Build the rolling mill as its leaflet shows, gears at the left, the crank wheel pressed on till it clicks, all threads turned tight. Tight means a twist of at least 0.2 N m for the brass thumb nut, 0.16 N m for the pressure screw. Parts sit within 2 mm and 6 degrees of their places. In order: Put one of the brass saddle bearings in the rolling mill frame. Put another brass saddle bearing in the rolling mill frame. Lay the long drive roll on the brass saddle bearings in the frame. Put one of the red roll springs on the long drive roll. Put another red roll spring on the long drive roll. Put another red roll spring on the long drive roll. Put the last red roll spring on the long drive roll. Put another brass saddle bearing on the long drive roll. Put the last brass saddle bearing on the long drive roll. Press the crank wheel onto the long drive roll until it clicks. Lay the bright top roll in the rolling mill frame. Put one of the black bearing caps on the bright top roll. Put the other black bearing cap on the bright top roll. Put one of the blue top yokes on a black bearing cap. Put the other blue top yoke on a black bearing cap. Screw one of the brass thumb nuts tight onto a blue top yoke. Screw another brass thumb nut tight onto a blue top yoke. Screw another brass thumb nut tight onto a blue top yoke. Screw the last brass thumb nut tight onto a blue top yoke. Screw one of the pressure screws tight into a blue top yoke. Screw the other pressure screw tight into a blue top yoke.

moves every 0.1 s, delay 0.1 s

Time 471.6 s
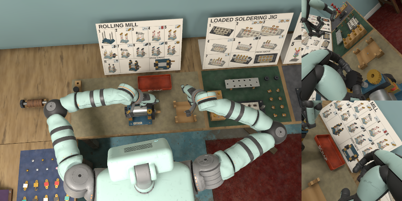C571 R541787351500600499457501590023t513515590i513564592m505537562e619754302 L498798345501600500403501475014t514480591i515443592m505463559e404759325

L499499499500516500500m500500497
L499499499500515500500
L500499498500510500500
Lm500500498
hold
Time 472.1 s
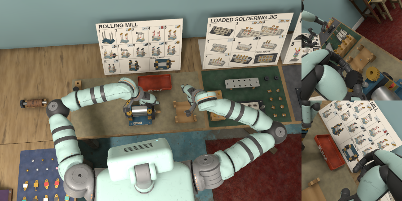C571 R541787351500600499457501590023t513515590i513564592m505537562e619754302 L498798345500600500400500499014t516480591i515443592m505463556e406760326

hold
L499499498500507500500m500499498
L499499498500514500500
L500499498500516500500
L500499498500515499500
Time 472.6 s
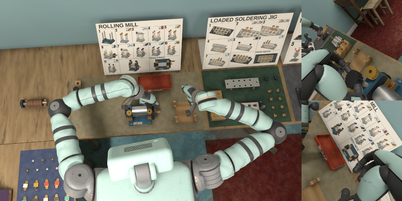C571 R541787351500600499457501590023t513515590i513564592m505537562e619754302 L498798345500600500401500513014t517479591i514443592m505462553e407761326

L500499498501510499500
L500499498501504500500
hold
hold
L499499497500508500500
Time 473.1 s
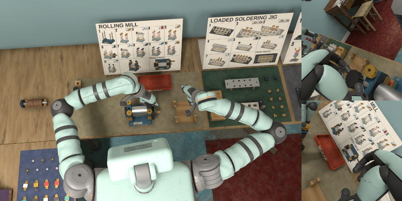C571 R541787351500600499457501590023t513515590i513564592m505537562e619754302 L499798345500600500403500524014t518479591i514443592m505462553e409762327

L499499497500515500500t497478488
L500499497500517500500
L500499497500515499500
L499499498500510499500
hold
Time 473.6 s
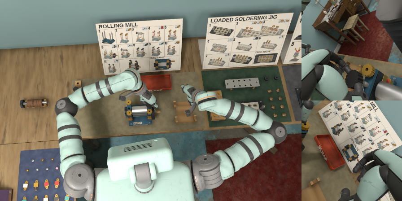C571 R541787351500600499457501590023t513515590i513564592m505537562e619754302 L499798345501600500411501546014t518479591i514443592m505462553e413763328

hold
hold
L499499498500508500500t496478488i505523484
L500499497500515500500
L500499497500517500500
L499499497500516500500
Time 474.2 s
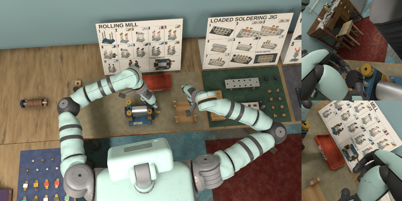C571 R541787351500600499457501590023t513515590i513564592m505537562e619754302 L499798345500600500417501556014t519479591i514443592m505462553e416763329

L499499498500511500500
hold
Lt493478488
hold
Lt497482492i504519489
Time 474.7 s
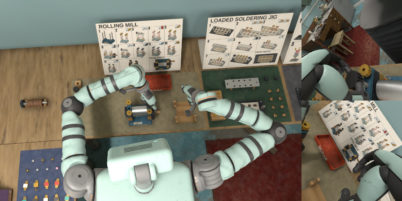C571 R541787351500600499457501590023t513515590i513564592m505537562e619754302 L499798345500600500426500568014t520479591i514443592m505462553e419762330

Lt497494498i501507497
Lt500501500i500499500
Lt500502500
Lt500502500i500498500
Lt499503500i499497500
Lt498506500i499494500m500500501
Lt495507500i499492499m500501505
L499499498t495504499i500495499m500502506
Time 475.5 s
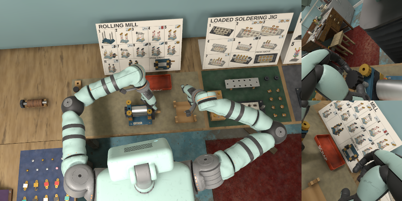C571 R541787351500600499457501590023t513515590i513564592m505537562e619754302 L499798345500600499427501568022t519485591i513438593m505462553e420762330

Lt496501499m500501506
Lt497500499m500500505
hold
Lt499500500m500500503
hold
Lm500500501
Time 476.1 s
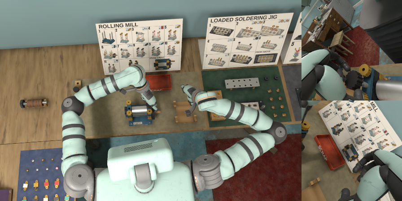C571 R541787351500600499457501590023t513515590i513564592m505537562e619754302 L499798345500600499427501568026t513487590i514434592m505464562e420762330

L499496499
L499485499
L497475499
L490478502501498500500
L480487505500496500500t499502500i499498500
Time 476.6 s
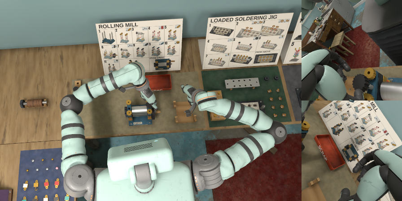C571 R541787351500600499457501590023t513515590i513564592m505537562e619754302 L498791345500600500427500568026t513487591i514434592m505464562e419759331

L467495510500494500500
L456500514500492500500t500501500
L451502515500491500500
L449502516500490500500
L448503516500490500500
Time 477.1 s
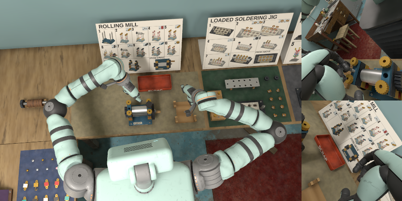C571 R541787351500600499457501590023t513515590i513564592m505537562e619754302 L477790352501600500418500557028t513489591i513432592m505464562e404758325

L449504516500490500500
L450509516500490501500
L451515515500490501500
L452517515500490500500
L452518516500491500500
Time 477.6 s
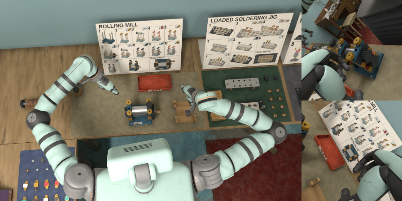C571 R541787351500600499457501590023t513515590i513564592m505537562e619754302 L449796361501600500408501539028t513489591i513432592m505464562e388760315

L452518516500491501500
L452517515500491501500
L453517515501491501500e493503493
L453518515501490501500e496503496
L454517515500490501500
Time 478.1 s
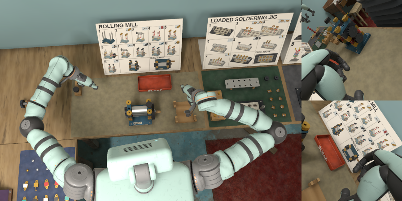C571 R541787351500600499457501590023t513515590i513564592m505537562e619754302 L422807370501600500403501523028t513489591i513432592m505464562e381763309

L457516514500491501500
L466513511501493501500
L477508507501496501500
L489503503501498501500
hold
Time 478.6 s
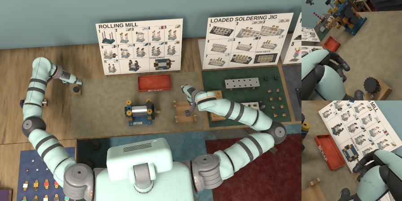C571 R541787351501600499457501590023t513515590i513564592m505537562e619754302 L403814376501600500400501510028t513489591i513432592m505464562e382765309

L500498499
hold
L501500499500500500500
L501509497
L501518495
L501520495
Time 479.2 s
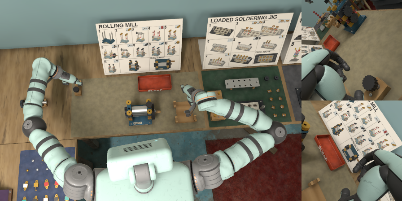C571 R541787351501600499457501590023t513515590i513564592m505537562e619754302 L403816376500600500400500509028t513489591i513432592m505464562e382767309

L501518496
L501516497
L501512498
L500506499
L500501499
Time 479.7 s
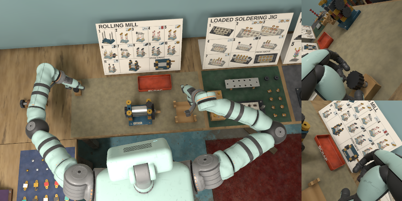C571 R541787351501600499457501590023t513515590i513564592m505537562e619754302 L403827375501600500400501509028t513489591i513432592m505464562e383772308

hold
Lt500498500i500503500
Lt501495500i501505500
Li501505500
Li501505500
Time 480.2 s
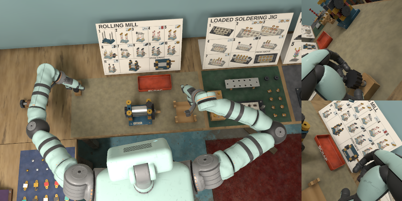C571 R541787351501600499457501590023t513515590i513564592m505537562e619754302 L403827375500600500400500509024t514486591i513436592m505464562e384772308

Lt500498500i501505500
Li501505500
Lt499503500i500505500
Lt499504500i500505500
Li500505500
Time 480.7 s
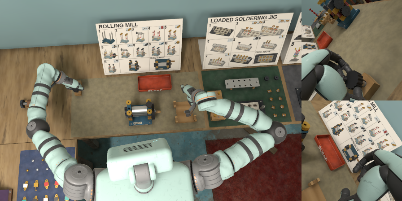C571 R541787351501600499457501590023t513515590i513564592m505537562e619754302 L403827375500600500400500509019t513485591i514443592m505464562e384772308

Li501505500
Lt500498500i500502499
Lt501493499i501505497m500500498
Lt501489498i502508495m500500497
Lt501489497i502510495
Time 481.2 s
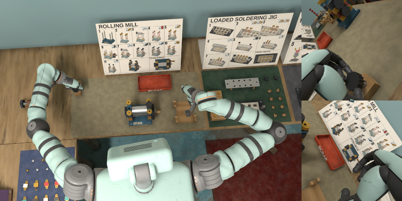C571 R541787351500600499457501590023t513515590i513564592m505537562e619754302 L403827375500600500400500509017t514484591i515446592m505464562e384772308

Lt500489497i502513494m500500497
Lm500500497
Lt500491497i502513494
Lm500500497
hold
L501497499
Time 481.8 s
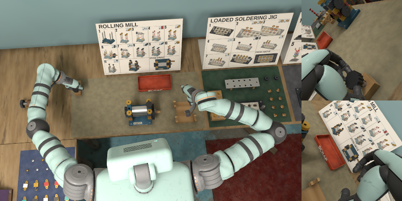C571 R541787351501600499457501590023t513515590i513564592m505537562e619754302 L403827375500600500400500509015t514481591i514444593m505464557e384772308

L501486498m500500498
L503474497
L512471494500497501500
L522473489499494501500i503514493m500499499e487486490
L531472485499492500500e486485488
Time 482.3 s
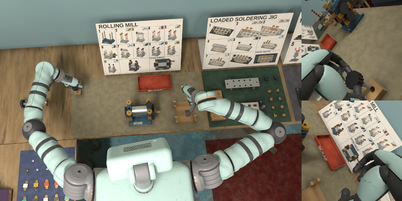C571 R541787351501600499457501590023t513515590i513564592m505537562e619754302 L406819374499600500400499508014t514481591i514444593m505464554e380768306

L537470482500491499500
L541471481499490499500
L543472481499489499500
L543472480499489500500
L543473480499490500500
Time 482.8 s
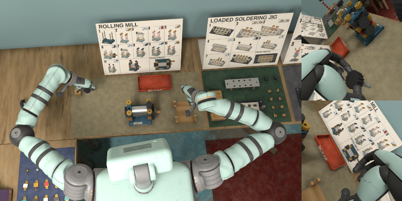C571 R541787351501600499457501590023t513515590i513564592m505537562e619754302 L426804365499600499401499490015t514481591i515444593m505463553e373760299

L543473480499490499500
L543473480499489499500
L543473480499489499500
L543473480499489499500
L543473480500489500500
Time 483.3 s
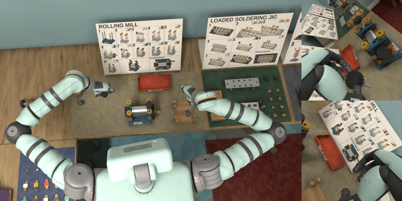C571 R541787351501600499457501590023t513515590i513564592m505537562e619754302 L449790355498600498405498469015t514481591i515444593m505463553e374752302

L543476480500490500500
L539483482499491499500
L533493484499492499500
L522508489500494500500
L511521494500497500500
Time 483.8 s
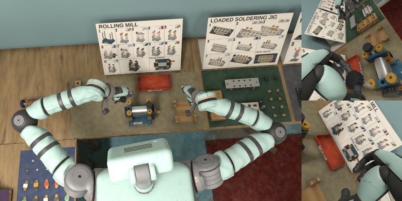C571 R541787351501600499457501590023t513515590i513564592m505537562e619754302 L471781345498600497412497452015t514481591i515444593m505463553e383743311

L504525497500499499500
L500522498
L499512498
hold
Lt499493497i502514492m500499499
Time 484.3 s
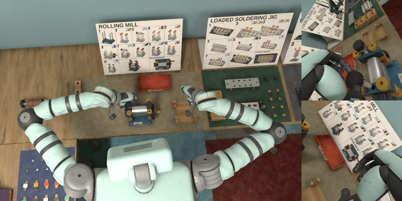C571 R541787351501600499457501590023t513515590i513564592m505537562e619754302 L475792344499600496414497450015t514481591i515444593m505463553e384749313

hold
L499499500
L499502500
L499504499
L499504499
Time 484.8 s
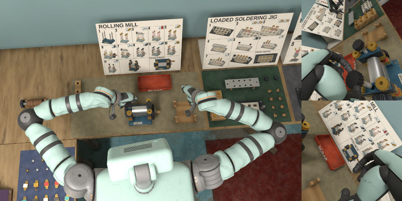C571 R541787351500600499457501590023t513515590i513564592m505537562e619754302 L475792344499600496414497450015t514480591i517444593m505462552e384750313

L499503499
L499502499
L500502499500503501500
L500501498500523500500
L500501499500544499500
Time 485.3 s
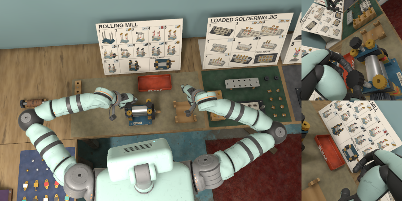C571 R541787351500600499457501590023t513515590i513564592m505537562e619754302 L474795344498600496413497451015t514481591i517444593m505462552e384751313

L500501500499553498500
L499500499499555498500
L499500499499555497500
L500500500499551497500
L499498500499532499500
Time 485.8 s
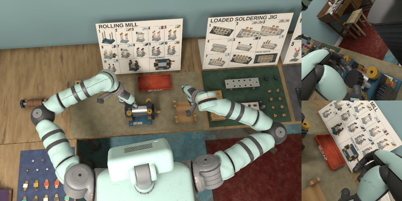C571 R541787351500600499457501590023t513515590i513564592m505537562e619754302 L475795344498600497409500542015t514480591i517443593m505462552e394758320

L499496500500512500500
hold
L498496500
hold
hold
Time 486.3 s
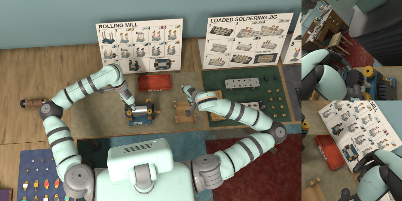C571 R541787351500600499457501590023t513515590i513564592m505537562e619754302 L475795344499600497425501567015t514480591i517443593m505462552e400758323

L499498500t500497499i500508496
L499499500t500500499i500501500
Lt500501500i500499500
L498499500t499502500i500498500
L494500499502500499500t499503500i500498499
L489500497503500499500t499503500i500498499
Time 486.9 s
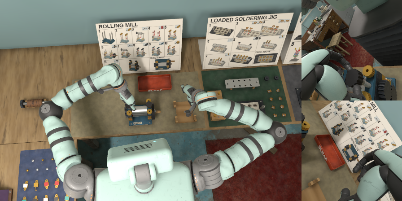C571 R541787351500600499457501590023t513515590i513564592m505537562e619754302 L475795344499600497425501566018t514481591i516440594m505462552e400758323

L481500496502500499500t500502500i500499499
L478500494
L497499485
L519499478t500499500i499500500m500501502
L521499493i498500499m500501506
